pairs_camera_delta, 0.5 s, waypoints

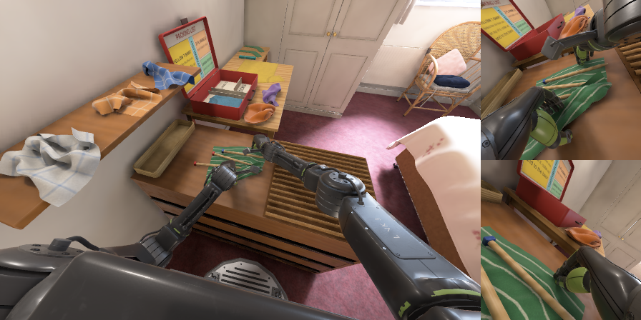R 72 -61 845, -17 34 93, -8 -94 33, 0, tips 13 44 125, 21 50 125, 4 50 126, -13 47 121, -28 49 109. L -25 77 716, 16 55 82, 19 80 -57, 46, tips 15 -16 124, 21 -77 125, 4 -77 125, -12 -78 122, -27 -80 109. Base. Head 12 50. Camera 1316, 0 -64 -77

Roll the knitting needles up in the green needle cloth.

R: position x=+1 y=+2 z=+2 rotation rx=-0.1 ry=+0.2 rz=+0.0 thumb thumb_x=+3 thumb_y=+13 thumb_z=-4 index index_x=-1 index_y=-9 index_z=-3 middle middle_x=+1 middle_y=-4 middle_z=-2 ring ring_x=+0 ring_y=+0 ring_z=+0 little little_x=+0 little_y=+0 little_z=+0 | L: position x=+0 y=+6 z=+8 rotation rx=+0.1 ry=+0.0 rz=+0.0 grip=+1 thumb thumb_x=+0 thumb_y=+1 thumb_z=+0 index index_x=+0 index_y=+0 index_z=+0 middle middle_x=+0 middle_y=+0 middle_z=+0 ring ring_x=+0 ring_y=-1 ring_z=+0 little little_x=+0 little_y=-1 little_z=+0 | base forward=+0 left=+0 turn_left=+0.0 | head pan=-0.1 tilt=+0.0
